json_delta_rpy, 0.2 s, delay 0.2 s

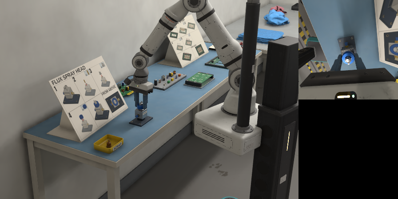R 417 290 84, 0 0 -100, 98 18 0, 38. Camera -1068 1532 918, 70 -61 -38, -66 -75 0

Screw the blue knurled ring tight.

{"arm": {"rotation": {"roll": 0.2, "pitch": 0.1, "yaw": -17.4}, "grip": 0.00}}
